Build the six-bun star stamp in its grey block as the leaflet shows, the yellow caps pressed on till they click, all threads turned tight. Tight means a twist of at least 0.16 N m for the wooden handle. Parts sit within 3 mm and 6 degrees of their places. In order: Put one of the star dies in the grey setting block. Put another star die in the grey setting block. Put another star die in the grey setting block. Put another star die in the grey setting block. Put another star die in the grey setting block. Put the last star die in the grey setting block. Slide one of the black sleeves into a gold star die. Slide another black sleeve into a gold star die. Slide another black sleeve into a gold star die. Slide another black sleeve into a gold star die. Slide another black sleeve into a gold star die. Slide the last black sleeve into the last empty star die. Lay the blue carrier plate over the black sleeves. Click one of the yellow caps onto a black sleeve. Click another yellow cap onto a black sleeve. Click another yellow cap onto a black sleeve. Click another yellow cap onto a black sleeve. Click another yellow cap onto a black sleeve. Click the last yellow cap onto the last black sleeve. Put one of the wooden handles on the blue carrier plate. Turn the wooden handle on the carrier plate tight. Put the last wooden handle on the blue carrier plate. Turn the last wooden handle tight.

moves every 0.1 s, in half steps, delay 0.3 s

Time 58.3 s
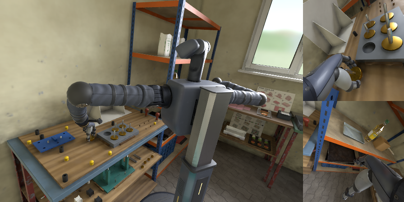C519 R619600578500600500453500588096t515488623i521606624m504606625r487607622l472604602e688562501 L417647466500600500499500400043t515483624i524425625m506425625r490460560l479460554e440548386

L583492540498528500500
L579504540498526500500
L564504536500522500500r499499499l500499499
L543508524502514500500
L524512514502508498500
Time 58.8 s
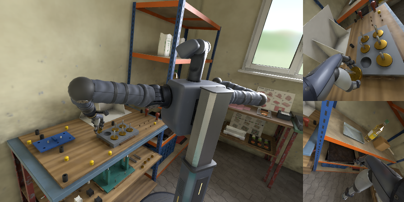C519 R619600578500600500453500588096t515488623i521606624m504606625r487607622l472604602e688562501 L430636473500600500483500401043t515483624i525425625m507425625r490459557l479459552e440544386

L509508505
L502504502500500500500
L500500500
hold
hold
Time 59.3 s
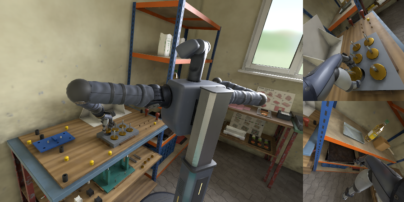C519 R619600578500600500453500588096t515488623i521606624m504606625r487607622l472604602e688562501 L440638479500600500472500404043t515483624i525425625m507425625r490458556l478458551e437547390

hold
L502500498
L506502499
L506506499
L502508500
L500510500
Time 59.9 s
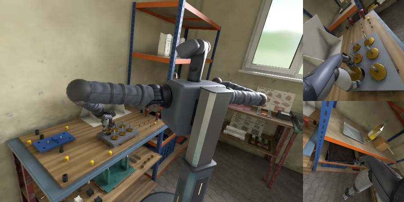C519 R619600578500600500453500588096t515488623i521606624m504606625r487607622l472604602e688562501 L440639479500600500472500404043t515483624i525425625m507425625r490458556l478458551e437547391

L500510500
L500510500
L500508500t502481497i498509499r500499500
L502508498t501491499i499504500m500505499
Lt501500500i501500500m500500499r500501500
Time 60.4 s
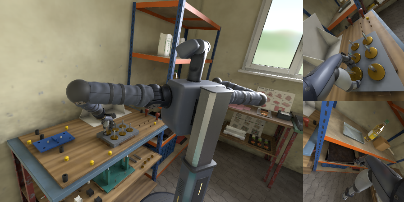C519 R619600578500600500453500588096t515488623i521606624m504606625r487607622l472604602e688562501 L441641479500600500472500404043t515483624i525425625m507425625r490458556l478458551e436548392

L500498500t500501500i501498500m500498500r500501500
L500496500t500502500i500497500m500497500
L500494500t500503500i500496500m500497500
Lr500500502l500501501
Li499498500r500500504l501503503
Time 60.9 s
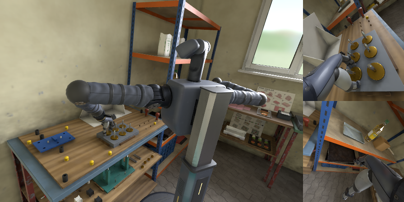C519 R619600578500600500453500588096t515488623i521606624m504606625r487607622l472604602e688562501 L441643479500600500472500404046t515485624i525424626m507423625r490458556l478459551e435549392

Li499499500r500501503l501502505
Lr500501506
L500490500
L498476500t500499500i500501500m500501500r500500504l500500504
L481472495500494500500t500495500i500505500m500505500r500500503l500500504
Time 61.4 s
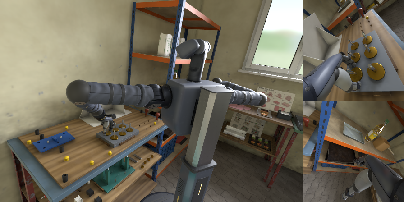C519 R619600578500600500453500588096t515488623i521606624m504606625r487607622l472604602e688562501 L441642479500600500472500404052t515487624i524420626m507420625r490459559l479461554e436549392

L453476489500484500500
L429486477500476500500t500495500i500506500m500505500
L414496463500470500500t500496500i500504500m500504500
L414498449500468500500t500496500
L423496434500468500500t500498500i500502500m500501500
